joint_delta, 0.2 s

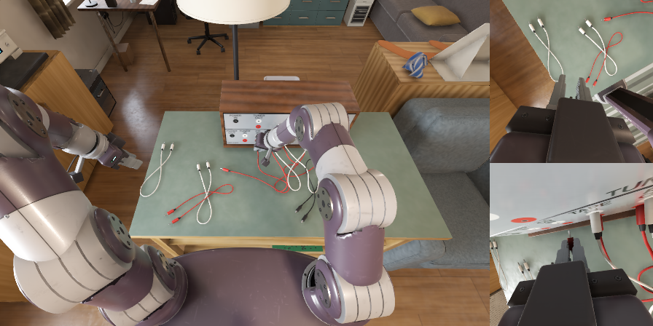R joints -7 42 35 71 77 16 -60, 610 -58 52, 41 33 -85, -1 -93 -36, 10. L joints 37 6 23 107 34 43 -103, 417 337 235, 29 -25 -92, -65 -76 0, 24. Torso joints 716. Base. Head 0 55. Camera 41 1 784, 56 0 -83, 0 -100 0

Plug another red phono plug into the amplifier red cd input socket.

R499503497500497500502490 L500501500499500500500500
